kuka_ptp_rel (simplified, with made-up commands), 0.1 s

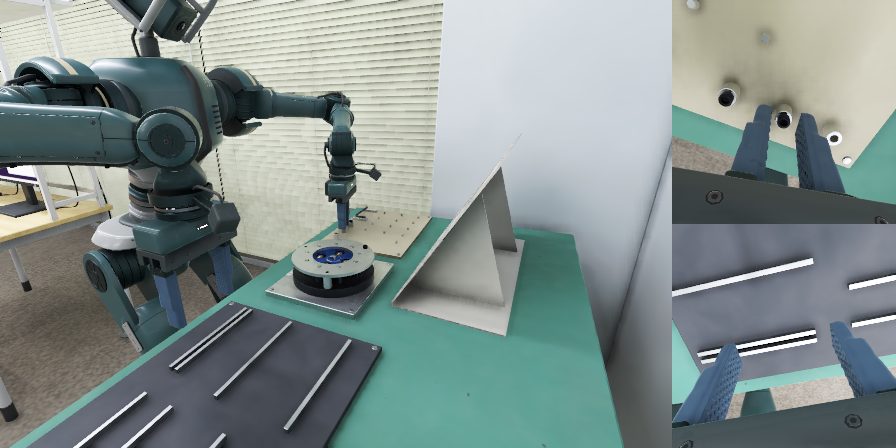R joints 95 64 -99 108 -89 84 44, 432 -302 113, -1 1 -100, 1 -100 -1, 71. L joints 80 59 -100 121 -104 77 74, 370 232 27, 0 0 -100, 19 -98 0, 21. Torso joints 373. Base. Camera 780 -574 363, -44 82 -35, 89 46 -3

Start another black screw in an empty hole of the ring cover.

L: PTP_REL {A1 -0.03, A2 -0.07, A3 -0.01, A4 -0.08, A5 -0.01, A6 0.00, A7 -0.02}
L: GRIP(0.0)
